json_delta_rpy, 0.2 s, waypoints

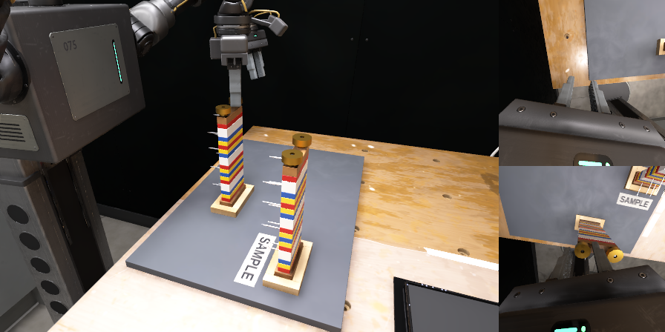R 449 -11 251, 0 0 -100, 25 -97 0, 38. L 425 348 219, 27 -13 -95, -44 -90 0, 29. Base. Camera 612 -628 436, -19 86 -48, 98 21 -1

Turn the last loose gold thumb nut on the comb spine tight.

{"right": {"position": {"x": -0.4, "y": -0.6, "z": -0.1}, "rotation": {"roll": 0.4, "pitch": 0.3, "yaw": 31.5}}, "left": {"position": {"x": 0.0, "y": -0.1, "z": 0.0}}, "base": {"forward": 0.1, "left": 0.0, "turn_left": 0.0}}
